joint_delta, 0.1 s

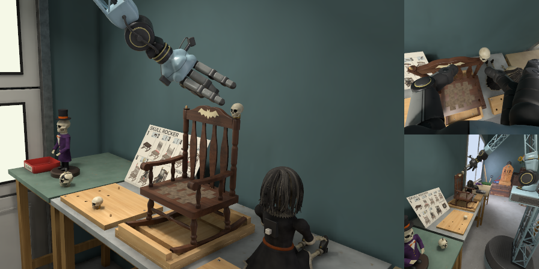R joints 21 12 18 125 25 -10 60, 766 -66 475, 79 -8 -61, -6 -100 5, 60, tips 0 -43 176, 30 120 161, 0 41 178, -30 124 157. Torso joints 587. Camera 107 -1022 589, 55 81 -21, 83 -55 4

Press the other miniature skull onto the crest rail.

R450470486556548468487501t500499500i500504496m500500500r500500500
